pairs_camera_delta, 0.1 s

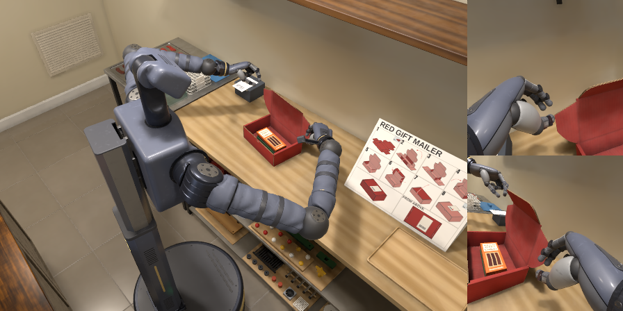R 298 -69 1487, -20 26 95, 22 -93 30, 14, tips 15 32 125, 24 62 125, 6 61 125, -10 40 66, -22 39 60. L 99 -333 1683, 69 64 33, -68 73 0, 14, tips 15 -32 124, 24 -61 125, 6 -61 125, -10 -40 66, -22 -40 59. Base. Camera 1975, -5 -71 -70

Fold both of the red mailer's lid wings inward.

R: position x=+5 y=-2 z=-2 rotation rx=+0.3 ry=+2.0 rz=+8.6 grip=+1 thumb thumb_x=+0 thumb_y=+0 thumb_z=+0 index index_x=+0 index_y=+0 index_z=+0 middle middle_x=+0 middle_y=+0 middle_z=+0 ring ring_x=+0 ring_y=+0 ring_z=+1 little little_x=+0 little_y=+0 little_z=+1 | L: position x=+5 y=+1 z=+17 rotation rx=-7.7 ry=-5.1 rz=+0.0 thumb thumb_x=+0 thumb_y=+0 thumb_z=+0 middle middle_x=+0 middle_y=+0 middle_z=-1 ring ring_x=+0 ring_y=+0 ring_z=-1 little little_x=+0 little_y=+0 little_z=+0
